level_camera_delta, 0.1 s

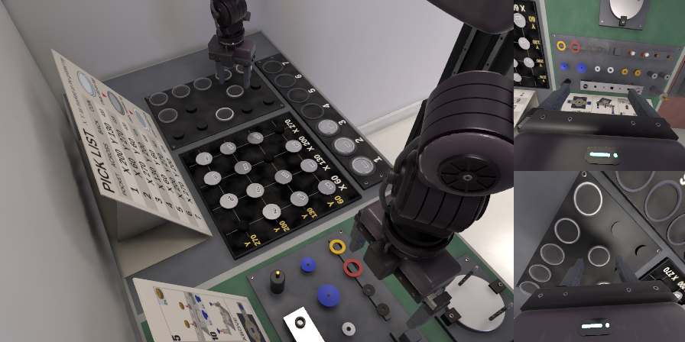R -75 686 852, 0 100 0, 96 0 -29, 60. L 161 505 211, 0 100 0, 47 0 -88, 110. Base. Camera 742, -2 79 62, 100 2 0

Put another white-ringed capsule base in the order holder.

R499510500 L500500500 B500500500
